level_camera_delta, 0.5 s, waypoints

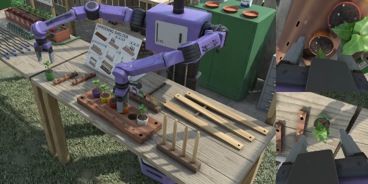R -582 863 1550, 0 100 0, -96 0 30, 78. L -85 931 1177, 0 100 0, 30 0 95, 78. Base. Camera 1008, 0 58 81, 100 1 0

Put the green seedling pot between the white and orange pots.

R500572501 L499466499500500500500 B500500500
